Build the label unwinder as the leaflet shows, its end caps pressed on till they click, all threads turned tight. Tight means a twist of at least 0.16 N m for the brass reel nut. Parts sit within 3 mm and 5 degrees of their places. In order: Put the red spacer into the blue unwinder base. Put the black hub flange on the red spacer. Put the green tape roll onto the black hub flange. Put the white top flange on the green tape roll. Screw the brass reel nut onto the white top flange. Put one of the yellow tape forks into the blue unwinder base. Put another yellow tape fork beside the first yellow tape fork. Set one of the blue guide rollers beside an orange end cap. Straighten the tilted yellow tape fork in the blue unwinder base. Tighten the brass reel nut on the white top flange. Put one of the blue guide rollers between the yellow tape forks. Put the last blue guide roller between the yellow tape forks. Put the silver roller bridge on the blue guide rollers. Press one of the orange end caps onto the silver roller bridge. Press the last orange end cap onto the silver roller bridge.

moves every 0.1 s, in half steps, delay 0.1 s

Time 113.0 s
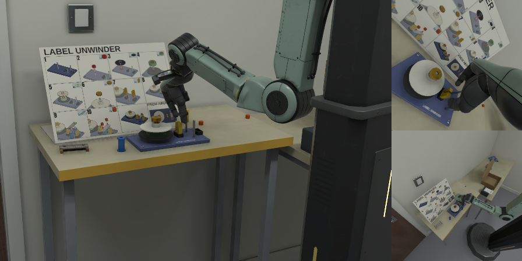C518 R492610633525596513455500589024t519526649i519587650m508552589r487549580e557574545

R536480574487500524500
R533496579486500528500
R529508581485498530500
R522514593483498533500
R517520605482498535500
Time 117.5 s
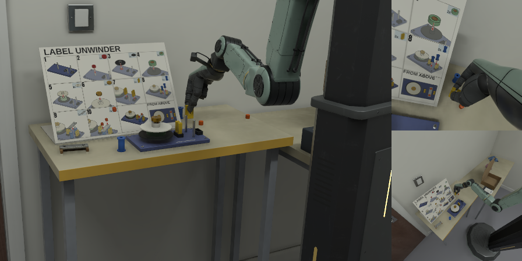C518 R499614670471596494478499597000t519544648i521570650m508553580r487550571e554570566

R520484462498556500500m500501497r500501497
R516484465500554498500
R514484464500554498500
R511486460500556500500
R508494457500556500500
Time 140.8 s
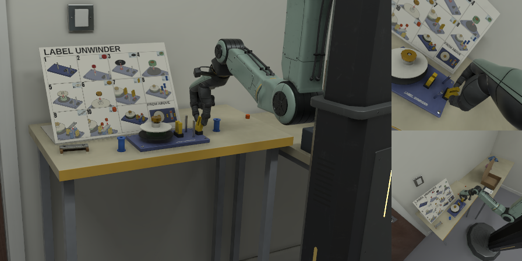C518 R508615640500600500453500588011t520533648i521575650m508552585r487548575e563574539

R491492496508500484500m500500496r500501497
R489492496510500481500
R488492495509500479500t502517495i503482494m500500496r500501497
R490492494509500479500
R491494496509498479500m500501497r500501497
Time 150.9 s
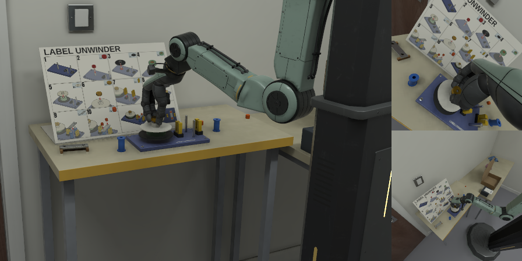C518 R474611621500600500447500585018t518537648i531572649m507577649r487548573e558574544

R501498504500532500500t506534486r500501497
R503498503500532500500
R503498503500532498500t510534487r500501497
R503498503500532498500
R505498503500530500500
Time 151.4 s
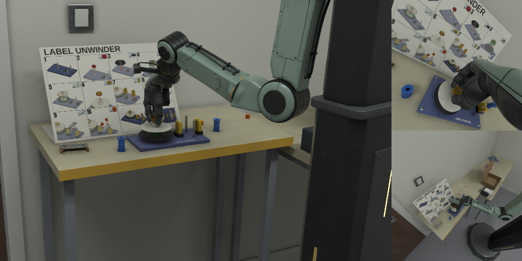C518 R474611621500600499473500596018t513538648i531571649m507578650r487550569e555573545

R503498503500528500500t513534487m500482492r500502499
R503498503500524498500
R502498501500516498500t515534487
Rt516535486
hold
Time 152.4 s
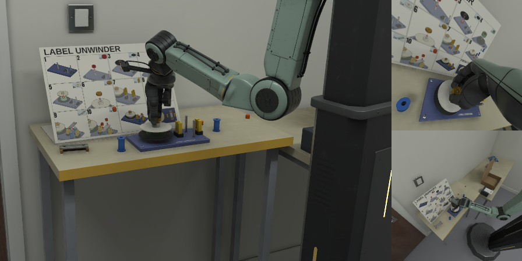C518 R473611621500600500494500600019t520536648i531572649m509579650r487552567e551573547

Rt493500499i500501500m500501500
Rt497500500i500501500
Rt498498500i500503500m500503500
Rt502494500i500508500m500506500r500498503
Rt505491500i500513500m500508500r500497507
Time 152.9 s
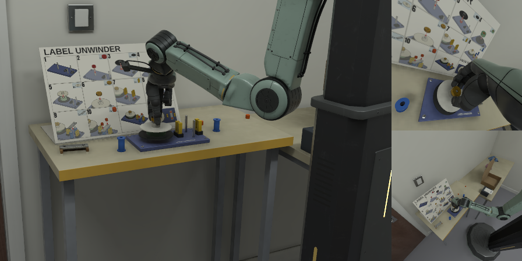C518 R474610622500600500495500600027t512533648i532576650m509582650r487552567e551573547

Rt506492501i499511500m499507500r500497508
Ri499506500m499503500r500499507
Rt502499500i499501500r500499505
R500498500m500498500
R500488500r500500502
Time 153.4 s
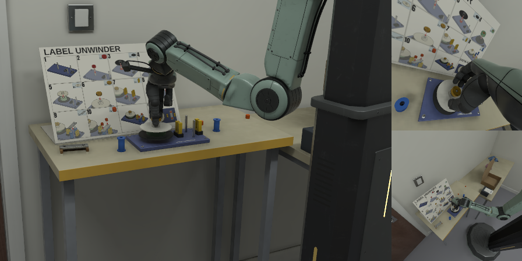C518 R474610621500600499495501600045t518524649i530588650m508589650r487548578e551573547

R500476500t501500500m500499500
R500468500
R500466500
R500478500
R500492500
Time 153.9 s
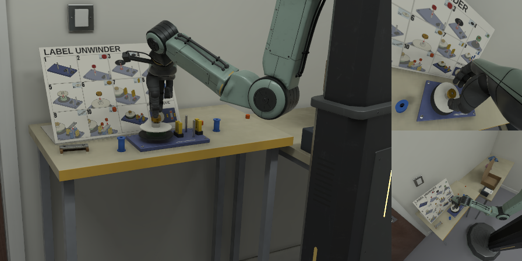C518 R474603621500600500495500600044t519525648i530588650m508588650r487549579e550573548

hold
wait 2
Rt500496501i499506502m500495497
Rt500485503i497518503m498479484
Rt500473501i494524501m499468464
Rt501473499i491528497m500473454
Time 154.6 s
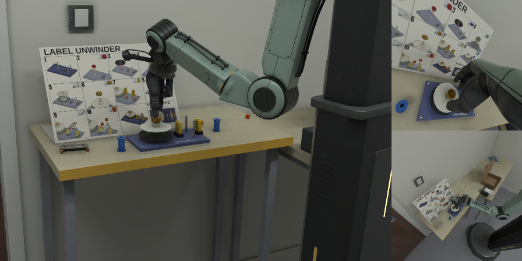C518 R474603621500600499495501600053t519514651i528602653m507571638r487549579e549573548

Rt501479497i493519496m502488464
Rt500489497m501499481
Rm500500491
Rm500500495
R500498498t500506501i500498500
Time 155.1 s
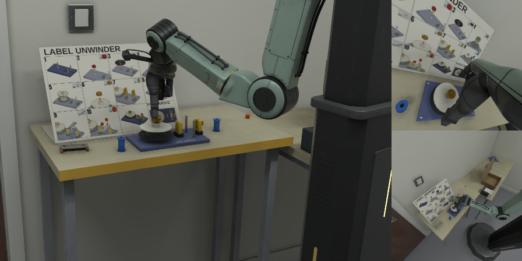C518 R474603621500600499495501600082t520488647i520625648m508552592r487549579e549573548

R496490493500502502500t500510501i499495501
R492480483501504504500t500512501i499493501
R483476465500508510500t500511500i500491501
R473482445502514516500t500510500i500490501
R465506430501520522500t500510500i500490500
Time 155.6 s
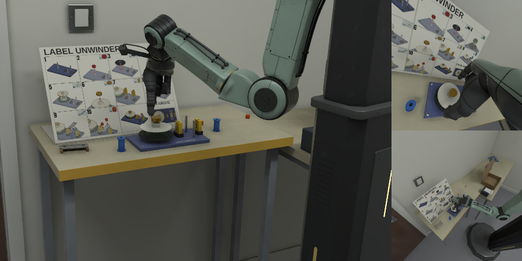C518 R471599616494600500500500600061t520503649i520614650m508552590r487549579e549573547

R462532425503524528500t500510500i500490500
R463552439502522526500t500511500i500490500
R465558457501516522500t500511500i500490500
R472550478499510515500t500510500i500490500
R478538493498506509500t500509500i500490500
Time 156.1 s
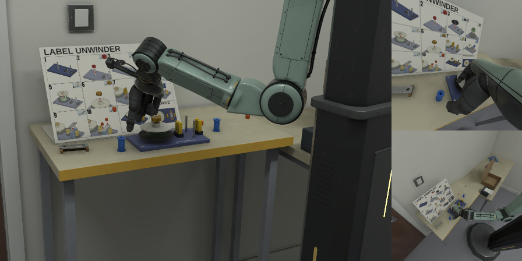C518 R460610600473596506519499598036t520520649i519598650m508552590r487549579e555573543

R487520499t500501500i500490500
Rt500502500i500495500
R500498500t500499500i500499500
Rt500508499i501493499m500500498r500500499
Rt500501500i500498500m500501500r500500501
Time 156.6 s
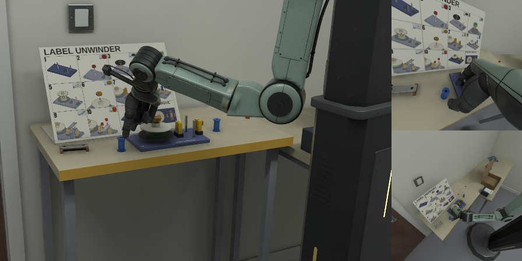C518 R458613600471596506521500598026t520525649i520588650m508552590r487549579e554573543

Rt500501500i500498500m500500501
Ri499501500m500500501r500500501
hold
R500502500
R492512502
R484522504
R479530505
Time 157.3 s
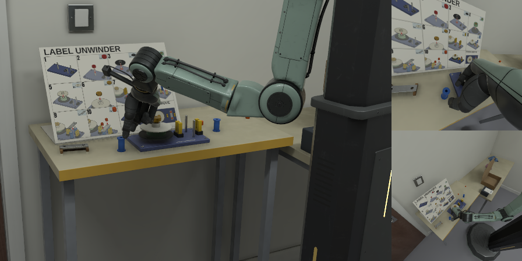C518 R457614600471595506521500598022t520527648i520585650m508552590r487548580e554573543

R477532506
R481528505
R486520503502500500500
R494510501
hold
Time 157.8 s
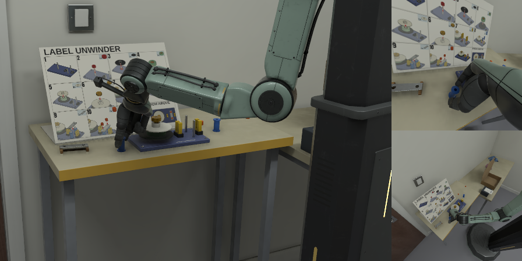C518 R452622601471596506521500598022t520527648i520585650m508552590r487548580e549573544

R500500500
hold
Rt500501500i500499500
Rt500505500i501496500
hold
Rt500504500i500496500
Rt500503500i500496500
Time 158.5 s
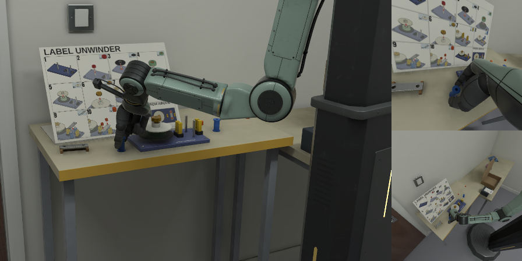C518 R452622601471596507521499598017t520531648i520583650m508552589r487548580e549573544

Rt500503500i500496500
Rt499503500i500496500
Rt499504500i500496500
Rt500504500i501496500
Rt500504500i500496500
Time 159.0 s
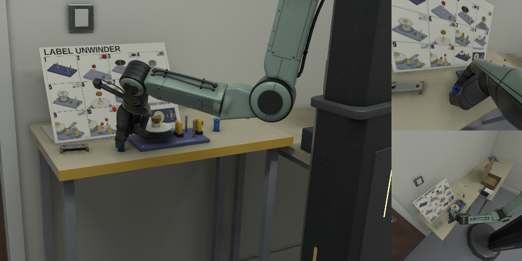C518 R452622601471596507521499598009t519536649i521577650m508552589r487548580e549573544

Rt500504500i500496500
Rt500499500i499500500
Rt501504499i501496499m500500499r500500499
Rt501509497i501491497m500500496r500500496
R500498500t501512496i502488496
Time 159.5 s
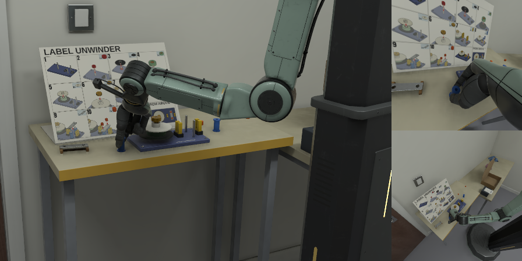C518 R452622601471596507521499598005t519539649i521573650m508552589r487549579e549573544

R500488500m500500496r500500496
R505474503t501511497i502489497m500500496r500500497
R518460516m500500496r500500497
R531452528t502511497m500500496r500500497
R544438539m500500496r500501497
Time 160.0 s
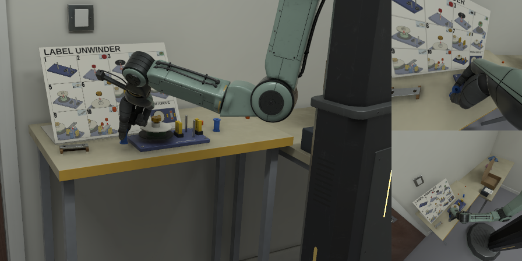C518 R454615604471596507521499598003t519540648i522572650m508553582r487549573e550573544

R554426547m500500496r500501497
R562426555500502500500
R570438560m500501497r500501497
R577464566
R583490573
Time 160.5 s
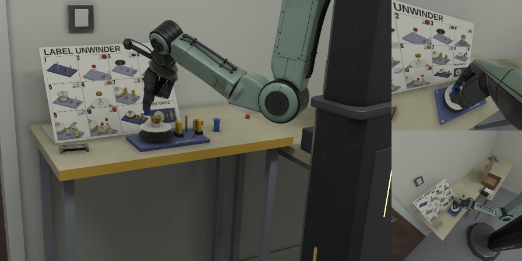C518 R471598618471595506521500598003t519540648i522572650m508553576r487550569e555573544

R585510574r500501499
R581518571
R572522561
R559522552
R542518537
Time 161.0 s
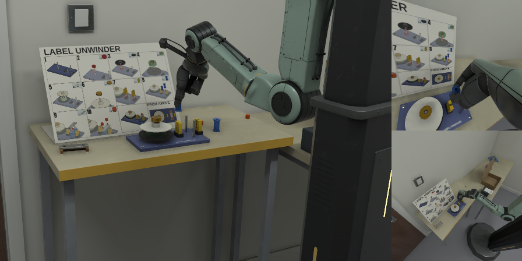C518 R492601636471595506521501598004t519540648i522572650m508554576r487551567e561574541

R526512525
R513506513
hold
Rt503511497
hold
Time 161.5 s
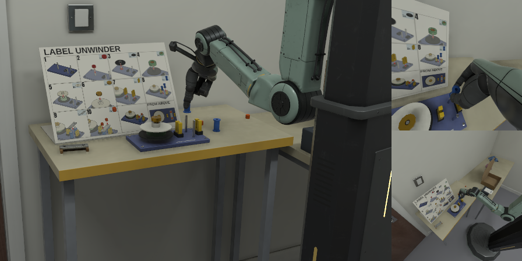C518 R498603641471596506521500598004t519540648i522572650m508554576r487551567e561574541

hold
hold
hold
R500504498
R500508498
R499508496502500501500
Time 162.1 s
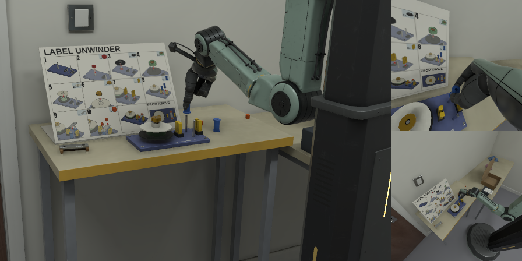C518 R498604641471596507521500598004t519540648i522572650m508554576r487551567e562574541

R500508498
R500508500
R500508500
R500508500
R500510500
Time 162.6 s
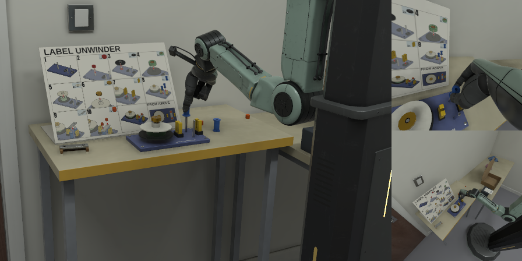C518 R497606641471595508521499598004t519540648i522572650m508554576r487551567e563574539

R500510500
R500508500
R500508500
hold
hold
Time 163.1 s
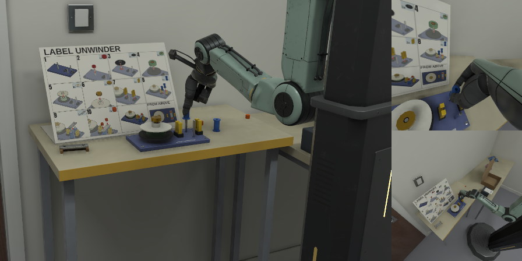C518 R497608641471595508521499598004t519540648i522572650m508554576r487551567e563574539

R500500500
R500508500
R500516500
R500524498
R500530498
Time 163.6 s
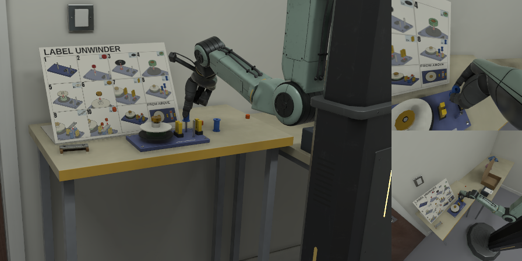C518 R497611641471595508521499598004t519540648i522572650m508554576r487551567e563574539

R500532500
R500530500
R500524498
R500518498
R502510500
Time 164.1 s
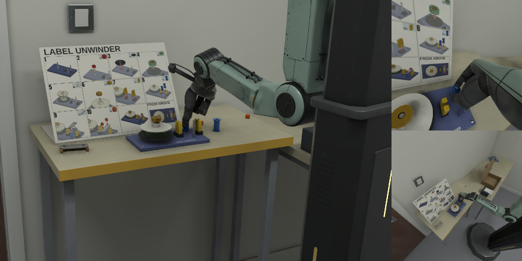C518 R497618641471595508521499598004t519540648i522572650m508554576r487551567e564574538

Rt503511497
hold
hold
Rt501505499i500494498
Rt499500500i500499500
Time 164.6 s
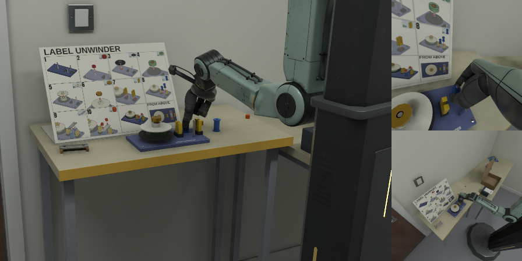C518 R497619641471595508521499598004t520540648i522572650m508554576r487551567e564574538

Ri500501500
Rt500499500
Ri500501500
Rt500499500
Rt500495500i499505500m500500501r500500501
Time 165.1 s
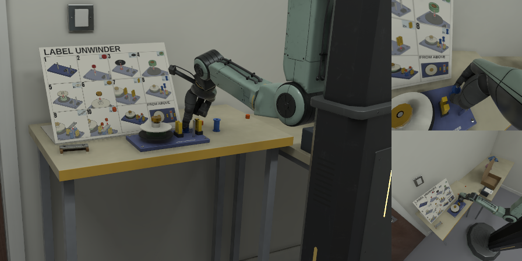C518 R497619641471595508521499598007t520538648i521575650m508554576r487551567e564574538

Rt500491500i499509499m500500502r500498506
Rt500491500i498510499m500499508r500499506
Rt500494500i499506500m500500507r500499507
Rt500497500m500500507r500499506
Rm500500506r500499505
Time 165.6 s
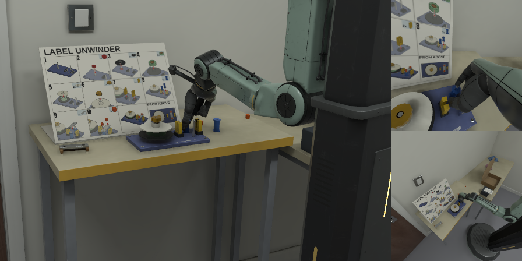C518 R497619641471595508521499598022t519528648i520586650m508553583r487550575e564574538

R498492500m500499505r500499503
R498480500m499500503
R500464500
R502452500m500500501
R509452502503490497500
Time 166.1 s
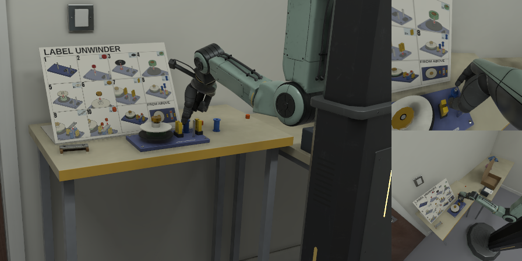C518 R497613641471595508521499598022t519527648i520586650m508553589r487548579e564574538

R519462510506472490500
R526472514509460486500
R528478516511454485500
R526482514513452485500
R524486513513452485500
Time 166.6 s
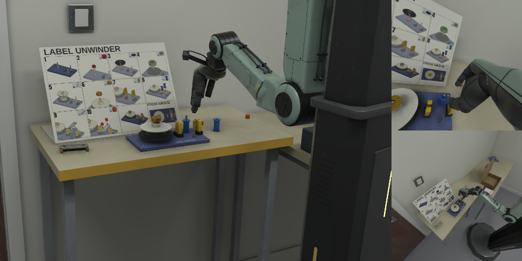C518 R503605644478597507489491599022t519527648i520586650m508552589r487548579e564574537

R522488513513452485500
R522490513512452483500
R522492513512450483500
R522496513512448483500
R524498515512448483500
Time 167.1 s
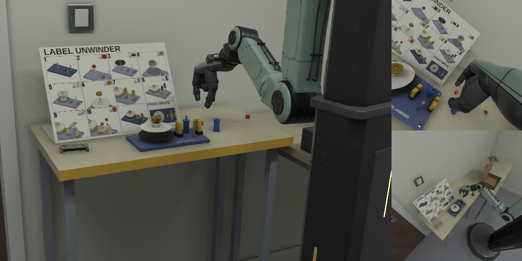C518 R510602648490599511443485581022t519527648i520586650m508552589r487548579e562574540

R524502515512448483500
R523504517512448483500
R523510517512448481500
R523514517512448481500
R523520517512448483500
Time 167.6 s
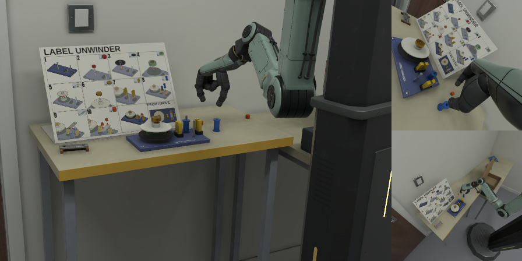C518 R517603652499598521410490541022t519527648i520586650m508552589r487548579e560573550

R523526517510450483500
R518532514509458486500
R512532509506472490500
R507522504503486495500
hold
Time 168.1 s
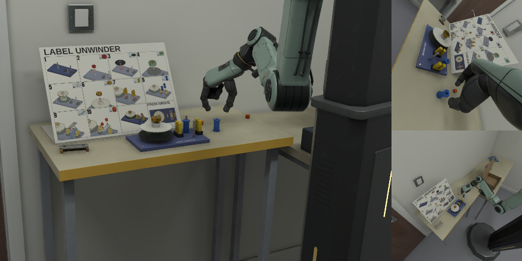C518 R521611656501596529400499505022t519527648i520586650m508552589r487548579e560572559

hold
hold
hold
R500514498
R500528498
R500538498
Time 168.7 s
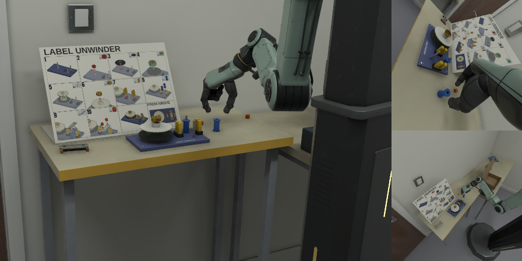C518 R522612656501596529400500504022t519527648i520586650m508552589r487548579e560572559

R500540498
R500536498500498498500
R500524498
R500512500
hold
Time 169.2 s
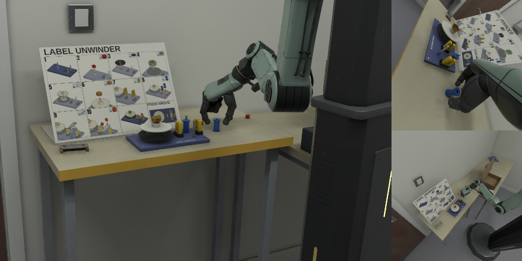C518 R521622656501596529400501503022t519527648i520586650m508552589r487548579e560572558

hold
hold
Rt500503500i500497500
Rt500504500i500495500
hold
Rt500503500i500495500
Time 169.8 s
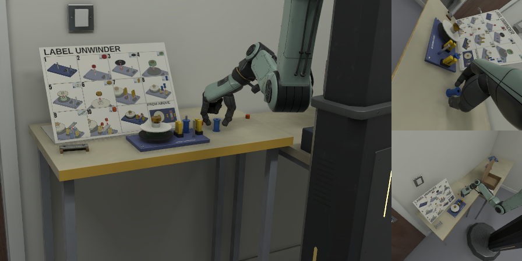C518 R521622656501596529400501503018t519530648i520582650m508552589r487548579e560572558

Rt500503500i501495500
Rt500503500i501495500
Rt500503500i501495500
Rt500503500i500495500
Rt500504500i500495500
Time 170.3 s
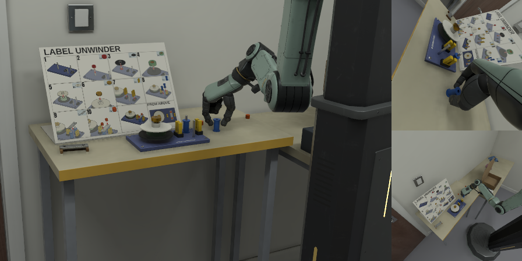C518 R521622656501596529400501503010t520534648i521575650m508552590r487548579e560572558

Ri500495500
Rt500504500i501495500
Rt500502499i501497499
Rt500507498i501493497m500500497r500501498
Rt501512497i502488496m500499496r500500496
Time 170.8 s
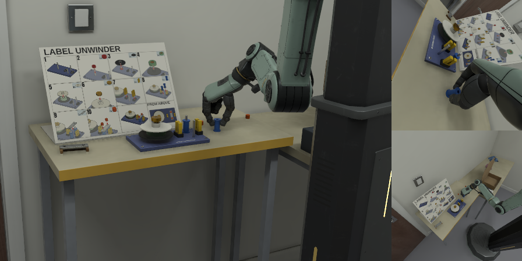C518 R521622656501596529400501503006t520537648i522571650m508552589r487548579e560572558

R500494498t501512497m500500496
R500484498t502512497m500500496r500500497
R493472489500496500500i502488496m500500496r500500497
R484464475500490500500t502512497m500500496r500500497
R474456461500480500500m500500496r500501497
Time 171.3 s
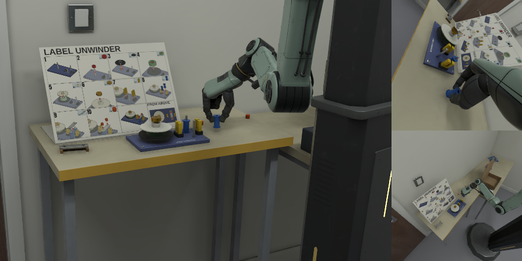C518 R520618654501596529400501501004t519538648i522570650m508552582r487549573e560572558

R468440450500468500500m500500496r500501497
R464436445500458500500
R461444441498456500500m500501497r500501497
R459464438498460500500
R456486436498466500500
